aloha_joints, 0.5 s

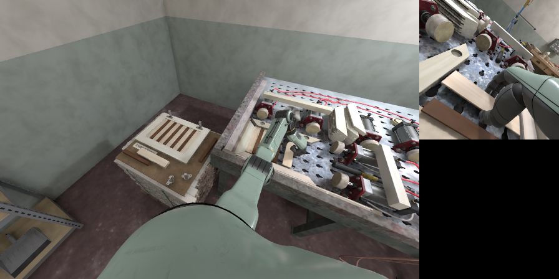R joints 49 51 49 -37 -94 78, 456 -621 826, 0 0 -100, -67 -74 0, 44, tips 20 24 148, 31 88 150, 8 88 150, -14 52 67. Torso joints 544. Base. Head -15 50. Camera 105 -20 1520, 62 -17 -77, -26 -97 0
[0.861, 0.889, 0.860, -0.642, -1.643, 1.364, 0.39, 0.020, 0.024, 0.148, 0.031, 0.088, 0.150, 0.008, 0.088, 0.150, -0.014, 0.052, 0.067, 0.544, 0.000, 0.000, 0.000, -0.262, 0.874]

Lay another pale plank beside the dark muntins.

[0.875, 0.889, 0.858, -0.597, -1.639, 1.359, 0.40, 0.020, 0.023, 0.148, 0.031, 0.089, 0.150, 0.008, 0.089, 0.150, -0.014, 0.052, 0.067, 0.544, 0.000, 0.000, 0.000, -0.263, 0.874]
